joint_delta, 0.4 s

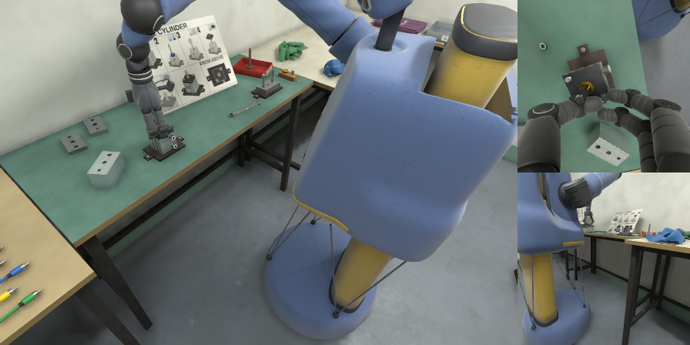R joints 123 -5 -103 97 -69 30 44, 599 277 890, 0 0 -100, -87 49 0, 0, tips 0 -13 159, 15 14 161, -15 1 156. Torso joints 444. Base. Camera -19 752 1420, 33 -64 -69, -87 -49 4

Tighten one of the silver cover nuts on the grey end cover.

R523495476509540517292506t500495500i500505500m500505500 B500500500
